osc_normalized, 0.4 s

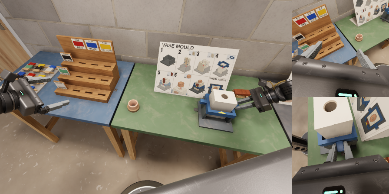R 397 -572 91, 29 62 -73, 90 -43 0, 21. L 531 225 278, 60 -62 -51, -80 -48 -36, 110. Base. Camera 124 -19 651, 61 -15 -77, -24 -97 0

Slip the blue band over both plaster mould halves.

[-0.002, 0.001, -0.020, 0.001, -0.002, 0.006, 0.99, 0.000, 0.000, 0.000, 0.000, 0.000, 0.000, -1.00, 0.000, 0.000, 0.000]
